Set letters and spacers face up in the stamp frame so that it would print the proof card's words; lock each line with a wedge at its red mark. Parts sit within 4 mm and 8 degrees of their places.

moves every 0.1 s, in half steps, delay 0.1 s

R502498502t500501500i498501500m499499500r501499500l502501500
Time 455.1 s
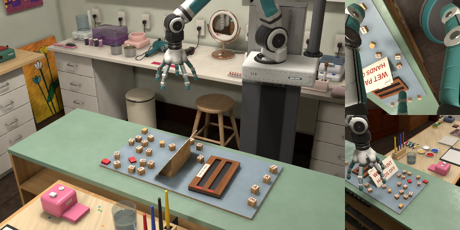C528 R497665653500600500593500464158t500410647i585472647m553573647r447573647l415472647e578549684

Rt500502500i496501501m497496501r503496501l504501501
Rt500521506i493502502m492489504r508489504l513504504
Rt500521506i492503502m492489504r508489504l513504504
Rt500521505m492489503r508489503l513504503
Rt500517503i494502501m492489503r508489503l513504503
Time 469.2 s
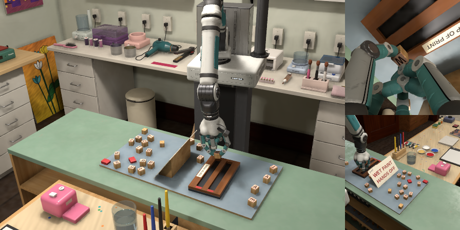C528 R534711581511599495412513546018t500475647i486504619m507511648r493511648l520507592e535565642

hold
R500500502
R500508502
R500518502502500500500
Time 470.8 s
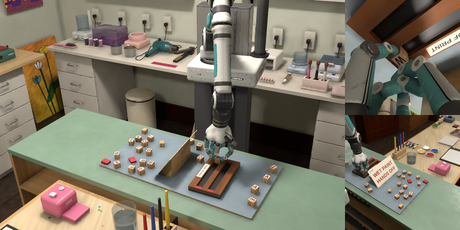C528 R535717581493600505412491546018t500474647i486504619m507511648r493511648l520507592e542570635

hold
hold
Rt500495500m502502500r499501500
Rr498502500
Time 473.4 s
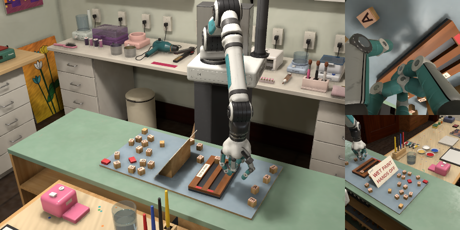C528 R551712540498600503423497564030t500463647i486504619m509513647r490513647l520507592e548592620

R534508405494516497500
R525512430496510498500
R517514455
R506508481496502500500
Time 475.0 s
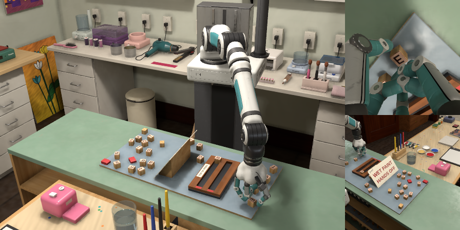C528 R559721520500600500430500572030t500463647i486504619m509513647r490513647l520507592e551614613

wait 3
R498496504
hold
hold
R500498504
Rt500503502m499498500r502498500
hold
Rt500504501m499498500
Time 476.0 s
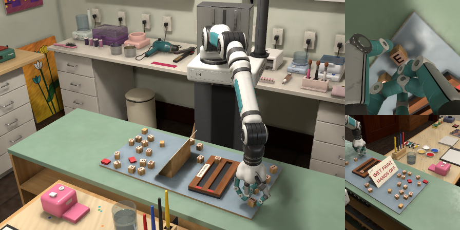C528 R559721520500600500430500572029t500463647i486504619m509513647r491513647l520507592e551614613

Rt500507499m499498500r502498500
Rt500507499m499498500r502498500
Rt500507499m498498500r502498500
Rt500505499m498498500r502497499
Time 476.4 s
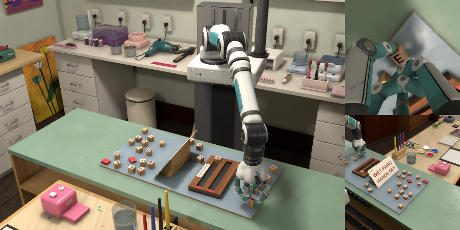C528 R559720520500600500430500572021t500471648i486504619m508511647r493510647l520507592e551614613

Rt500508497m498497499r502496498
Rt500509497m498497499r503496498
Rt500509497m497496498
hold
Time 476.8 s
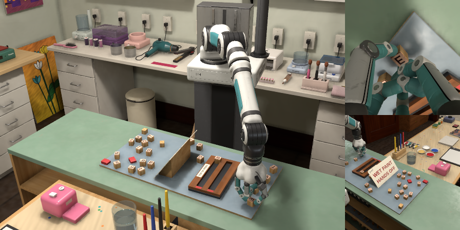C528 R559720520500600500430500572018t500474647i486504619m507511648r493510648l520507592e551613613

hold
R492486515500498498500t500506498r502495497
R485474529500496498500
R475468552498492498500
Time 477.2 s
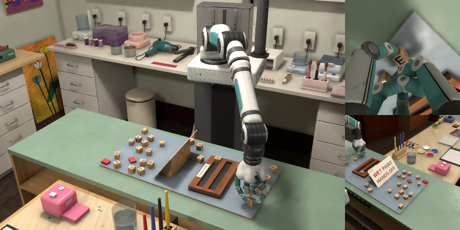C528 R558720521500600500430500571018t500475648i486504619m507511648r493511648l520507592e551612613

R466474573496490498500
R459476588496486496500
R451478602496480496500
R446480611497476494500
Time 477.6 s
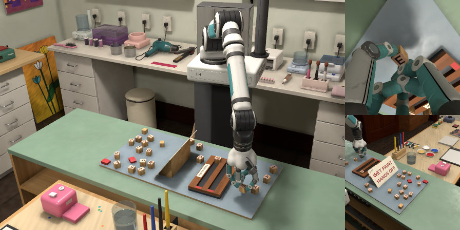C528 R550714537503600497424504564018t500474648i486504619m507511648r493510648l520507592e545587623

R444480619497474492500
R443482621497476492500
R444486617497480494500
R449494605498486496500
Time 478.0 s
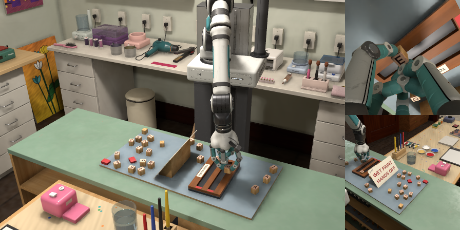C528 R540710558508599494415510551018t500474648i486504619m507511648r493510648l520507592e539574632

R464504581500492496500
R477510552
R490506523
R497500508500500500500
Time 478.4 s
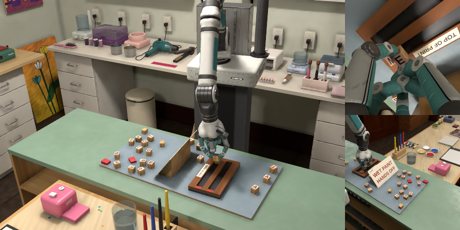C528 R532711575512599494412513545018t500474648i486504619m507511648r493510648l520507592e534567640

hold
hold
R498508502498498498500
R498520504494498495500
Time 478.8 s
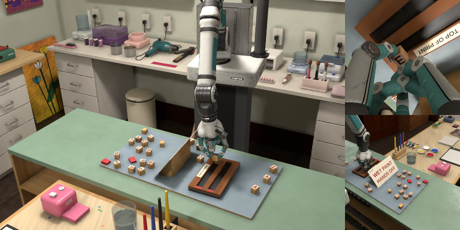C528 R532711576512599494412513545018t500474648i486504619m507511648r493510648l520507592e534567640

R498522504
R498514504
R496506504
R495502506
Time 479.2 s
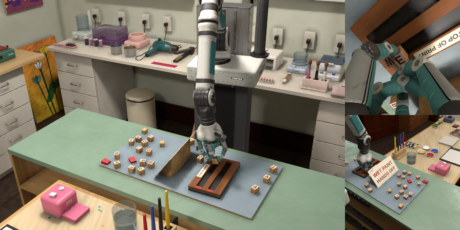C528 R532715576514599492412516544018t500474648i486504619m507511648r493510648l520507592e533569638

R500502504505500509500
R506502503510500519500
R510506501513500526500
R510508501512500523500
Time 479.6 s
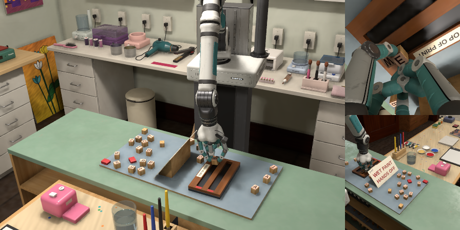C528 R532716577507600495411509544018t500474648i486504619m507510648r493510647l520507592e535570637

R506506503507500515500
R502500504501500508500
hold
R502498504500500500500
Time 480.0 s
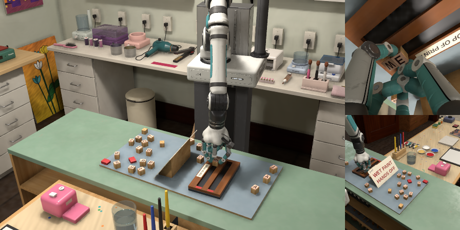C528 R533718577495600501411495544018t500474648i486504619m507510648r493510647l520507592e540571635

R500498502
hold
hold
Rt500496499m502502500r498502500
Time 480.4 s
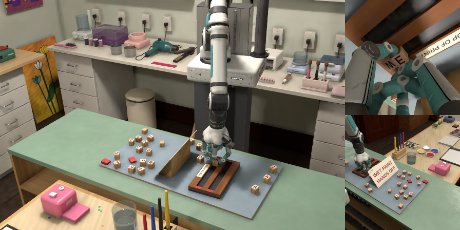C528 R533718577495600501411495544018t500474648i486504619m507510648r493510647l520507592e540571635

Rt500495500
hold
Rt500495500m502502500r499502500
Rt500495500
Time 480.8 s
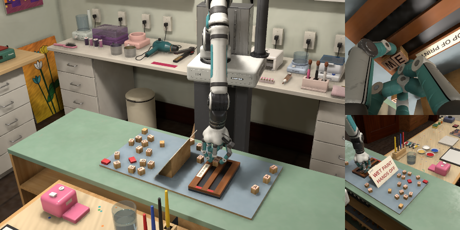C528 R533717577495600501411495544024t500470648i486504619m508512648r491512647l520507592e540571635

Rt500495500
Rt500495499m500500499
Rr500500499
Rt500499499
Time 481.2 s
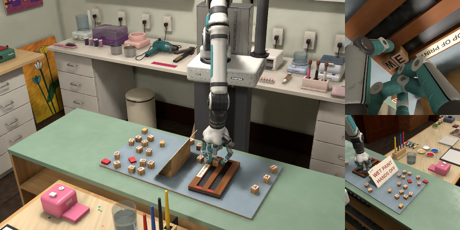C528 R533717577495600501411495544029t500464648i486504619m509513647r491513647l520507592e540571635

Rt500502499
hold
Rt500501499
R500496502t500499500
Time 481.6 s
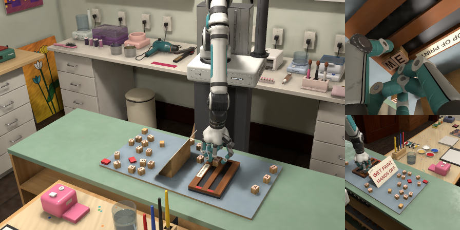C528 R533717577495600501411495544029t500465646i486504619m509513647r491513646l520507592e540571635

R502480502500498500500
R510464501500492500500
R545466493500476498500
R584480481500456498500
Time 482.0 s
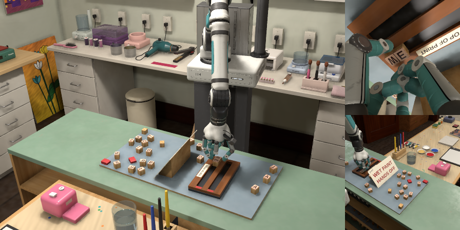C528 R535713577495600501409495540029t500464646i486504619m509513647r491513646l520507592e540569637

R611492473500436498500
R621496472500424496500
R623498472500420496500
R623498472500422496500
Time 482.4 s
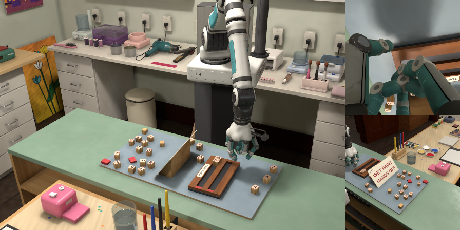C528 R559712571497600500400497493029t500463646i486504619m509513647r491513646l520507592e551570636

R619500472501428494500
R609504475502438496500
R576516484500458496500
R543526492500476498500
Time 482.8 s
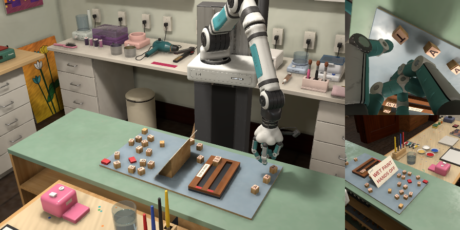C528 R583713565499600500416499446029t500463646i486504619m509513647r491513646l520507592e562575633

R516520498
hold
hold
hold
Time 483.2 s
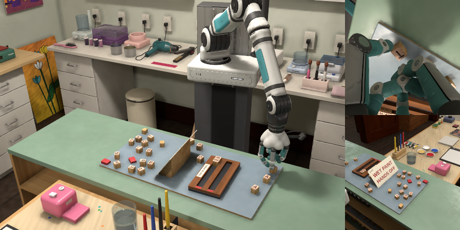C528 R587716564499600500419500441029t500463646i486504619m509513647r491513646l520507592e566579631

R496508502
R496518502
R496520502
R498514502
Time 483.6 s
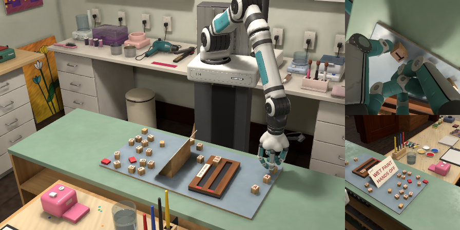C528 R587719564500600500419500441029t500463646i486504619m509513647r491513646l520507592e566581630

hold
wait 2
Rt500502502m498498500r501498500
R500500502
Rt500503501
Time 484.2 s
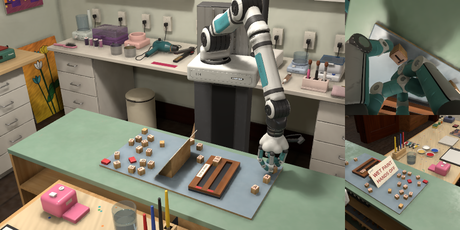C528 R587720564500600500419500441028t500464647i486504619m509512647r491512646l520507592e566582629

Rt500505500m499498500r502498500
Rt500506499m499498500r502498500
Rt500506499m499498500
Rt500506499m498497499r502498500
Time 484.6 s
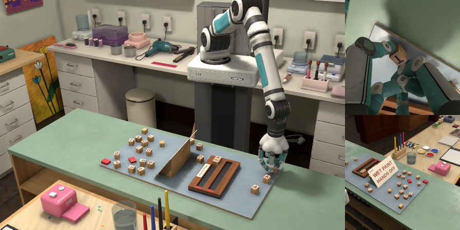C528 R587721564500600500419500441022t500469648i486504619m508510647r492510647l520507592e566582629

Rt500507498r502497499
Rt500509497m497497498
Rt500509497r503496498
Rt500509497
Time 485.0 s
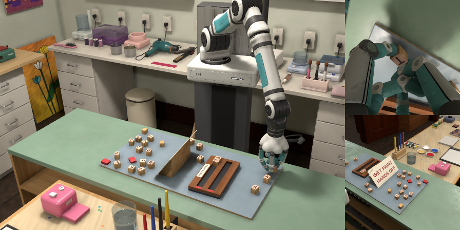C528 R587721564500600500419500441018t500473647i486504619m507510647r493510647l520507592e566582629

Rt500509497
R496496504m498496498
R487484505500506498500t500508497
R473474505500512498500t500507497r502495497
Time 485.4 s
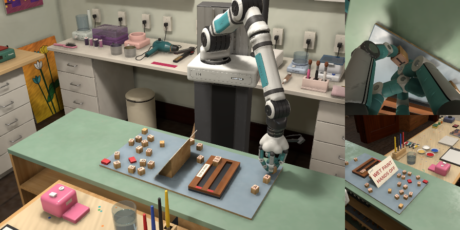C528 R587720564500600500419500441018t500475647i486504619m507511647r493511648l520507592e566582629

R439468508500528498500
R406472514502546496500
R386472516503562492500
R377476520503570490500
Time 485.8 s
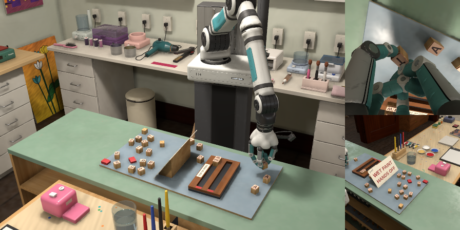C528 R575715565502600501409502459018t500475647i486504619m507511648r493511648l520507592e559576632

R373478519501576490500
R375480519501576492500
R381484520499570492500
R390490519499560494500
